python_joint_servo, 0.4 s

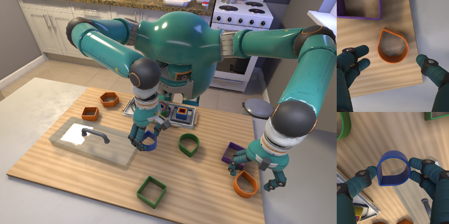R joints 132 37 -88 73 110 -87 91, 551 7 958, 0 0 -100, 88 -47 0, 49, tips 0 -33 146, 12 32 147, -12 33 147. L joints 137 69 -117 75 -60 79 94, 598 319 942, -1 0 -100, 35 94 -1, 74, tips 0 46 145, 12 -45 147, -12 -45 147. Torso joints 387. Base. Camera 906 135 1424, -72 -14 -68, -23 97 4
right.servo_j([2.301, 0.640, -1.543, 1.277, 1.928, -1.526, 1.593])
right.gripper.move(0.049)
right.move_thumb(0.000, -0.033, 0.146)
right.move_index(0.012, 0.032, 0.147)
right.move_middle(-0.012, 0.033, 0.147)
left.servo_j([2.398, 1.213, -2.044, 1.307, -1.047, 1.373, 1.637])
left.gripper.move(0.074)
left.move_thumb(0.000, 0.046, 0.145)
left.move_index(0.012, -0.045, 0.147)
left.move_middle(-0.012, -0.045, 0.147)
torso.move(0.387)
base.move(0.000, 0.000, 0.000)

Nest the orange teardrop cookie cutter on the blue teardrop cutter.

right.servo_j([2.281, 0.768, -1.491, 1.536, 1.905, -1.516, 1.191])
right.gripper.move(0.034)
right.move_thumb(0.000, -0.029, 0.145)
right.move_index(0.012, 0.031, 0.146)
right.move_middle(-0.012, 0.029, 0.146)
left.servo_j([2.400, 1.213, -2.044, 1.308, -1.048, 1.374, 1.638])
left.gripper.move(0.075)
